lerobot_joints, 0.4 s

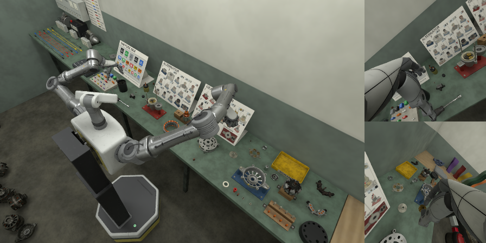R joints 118 66 -121 75 -88 95 -70, 645 -437 276, -4 -1 -100, -1 -100 1, 4, tips 17 36 122, 19 64 124, 7 48 69, -11 46 61. L joints -9 85 44 138 87 -89 42, 431 456 306, 0 0 -100, -100 0 0, 104, tips 9 10 133, 25 -112 135, 6 -113 135, -11 -113 131. Torso joints 700. Base. Camera -167 -771 1254, 49 44 -76, 68 -73 2
{"right_j1.pos": 117.9, "right_j2.pos": 65.9, "right_j3.pos": -121.4, "right_j4.pos": 74.8, "right_j5.pos": -88.4, "right_j6.pos": 95.2, "right_j7.pos": -70.2, "right_grip.pos": 4, "right_thumb_x.pos": 17.3, "right_thumb_y.pos": 36.0, "right_thumb_z.pos": 122.3, "right_index_x.pos": 18.8, "right_index_y.pos": 64.1, "right_index_z.pos": 124.3, "right_middle_x.pos": 6.9, "right_middle_y.pos": 48.4, "right_middle_z.pos": 68.5, "right_ring_x.pos": -10.9, "right_ring_y.pos": 45.8, "right_ring_z.pos": 61.5, "left_j1.pos": -9.5, "left_j2.pos": 85.4, "left_j3.pos": 43.7, "left_j4.pos": 137.7, "left_j5.pos": 87.1, "left_j6.pos": -89.2, "left_j7.pos": 42.3, "left_grip.pos": 100, "left_thumb_x.pos": 8.8, "left_thumb_y.pos": 9.9, "left_thumb_z.pos": 133.1, "left_index_x.pos": 24.9, "left_index_y.pos": -112.5, "left_index_z.pos": 134.8, "left_middle_x.pos": 6.5, "left_middle_y.pos": -112.6, "left_middle_z.pos": 135.3, "left_ring_x.pos": -11.4, "left_ring_y.pos": -113.3, "left_ring_z.pos": 131.3, "t1.pos": 700.1, "forward.pos": 0.0, "left.pos": 0.0, "turn_left.pos": 0.0}

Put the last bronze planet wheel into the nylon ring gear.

{"right_j1.pos": 118.0, "right_j2.pos": 65.9, "right_j3.pos": -121.4, "right_j4.pos": 74.8, "right_j5.pos": -88.4, "right_j6.pos": 95.2, "right_j7.pos": -70.1, "right_grip.pos": 0, "right_thumb_x.pos": 17.3, "right_thumb_y.pos": 40.1, "right_thumb_z.pos": 120.3, "right_index_x.pos": 19.6, "right_index_y.pos": 59.1, "right_index_z.pos": 122.0, "right_middle_x.pos": 6.9, "right_middle_y.pos": 48.4, "right_middle_z.pos": 68.6, "right_ring_x.pos": -10.9, "right_ring_y.pos": 45.8, "right_ring_z.pos": 61.5, "left_j1.pos": -9.5, "left_j2.pos": 85.3, "left_j3.pos": 43.7, "left_j4.pos": 137.6, "left_j5.pos": 87.1, "left_j6.pos": -89.2, "left_j7.pos": 42.3, "left_grip.pos": 100, "left_thumb_x.pos": 8.8, "left_thumb_y.pos": 9.9, "left_thumb_z.pos": 133.1, "left_index_x.pos": 24.9, "left_index_y.pos": -112.5, "left_index_z.pos": 134.8, "left_middle_x.pos": 6.5, "left_middle_y.pos": -112.5, "left_middle_z.pos": 135.3, "left_ring_x.pos": -11.4, "left_ring_y.pos": -113.3, "left_ring_z.pos": 131.3, "t1.pos": 700.1, "forward.pos": -13.3, "left.pos": 115.0, "turn_left.pos": 0.3}
